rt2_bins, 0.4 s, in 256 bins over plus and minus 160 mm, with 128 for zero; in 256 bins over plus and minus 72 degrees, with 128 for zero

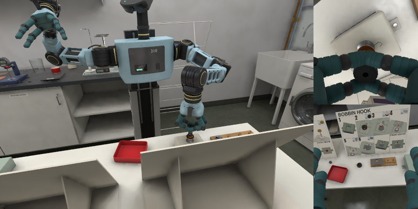R 316 -404 445, 86 1 -51, -7 -99 -14, 112, tips 19 -66 131, 19 66 131, -19 66 131, -19 -66 131. L 532 73 89, -1 0 -100, 57 82 0, 0, tips 19 4 108, 19 -4 108, -19 -4 108, -19 3 107. Base. Camera 1021 -173 485, -87 20 -46, 25 97 -4

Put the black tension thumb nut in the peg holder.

0 128 128 128 128 128 128 0 128 128 128 128 128 128 128 128 128 128 128 128 128 128 131 128 128 128 255 128 128 128 128 128 128 128 128 128 128 128 128 128 128 128
